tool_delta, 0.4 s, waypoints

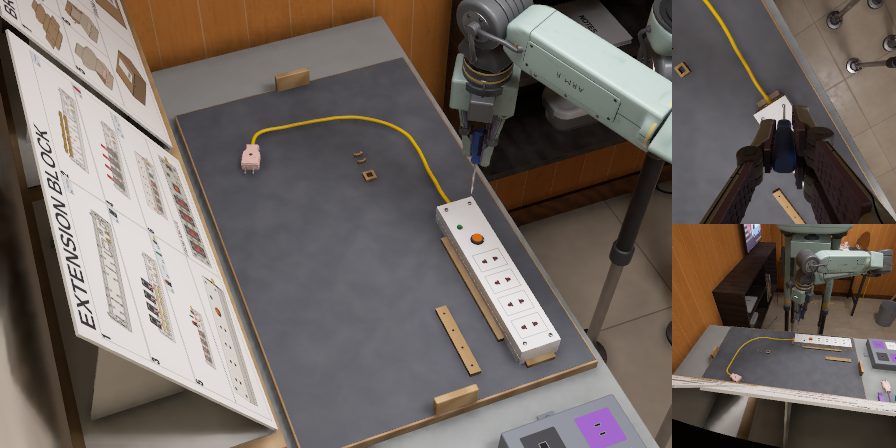R 176 952 950, 1 100 9, 98 0 -22, 13. Base. Camera 1124, -2 76 65, 100 2 0

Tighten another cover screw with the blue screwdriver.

R499500497509499394492 B500500500
